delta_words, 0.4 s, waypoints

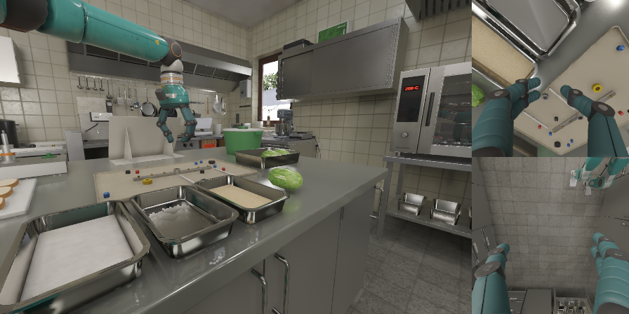R 519 -217 -219, 0 100 0, -71 0 71, 126, tips 0 -75 146, 12 74 147, -12 74 147. L -174 42 578, 5 100 3, -98 4 21, 31, tips 0 25 146, 12 -23 147, -12 -23 147. Base. Head 45 10. Camera 227, 0 17 98, 100 0 0

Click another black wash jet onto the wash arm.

R left 1 away 1 tipaway 0 L down 1 away 1 tipaway 0 open 1t500500500i500500500m500499500 B624497540
